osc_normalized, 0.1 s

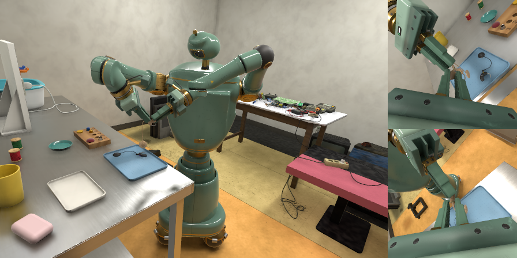R 523 -220 180, -42 46 -78, 90 31 -31, 13. L 506 -190 172, 51 -72 -47, -68 0 -74, 12. Camera 1275 -68 445, -93 3 -37, 0 100 7

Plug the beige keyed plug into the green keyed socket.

[0.022, -0.012, 0.059, 0.000, 0.000, 0.000, 0.77, 0.000, 0.000, 0.000, 0.000, 0.000, 0.000, 1.00]
